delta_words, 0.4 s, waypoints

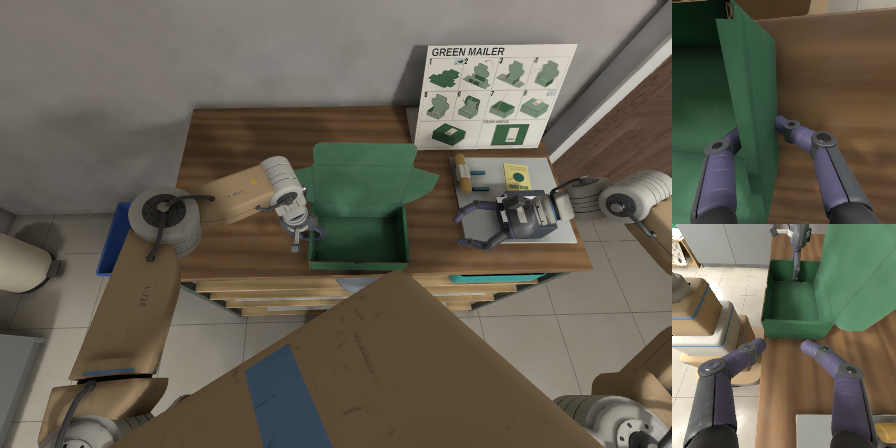R 294 633 283, -79 62 1, 1 0 100, 40, tips 0 -29 146, 0 28 146. L -77 787 323, 11 99 0, -99 11 -2, 3, tips 0 -5 143, 0 -24 145. Base. Camera 810, 0 91 42, 100 0 0

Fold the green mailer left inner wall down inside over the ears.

R left 2 up 1 near 2 tipaway 0t500500500i500500500 L left 2 up 1 near 2 tipaway 0 close 3t500481487i500527490 B500501500
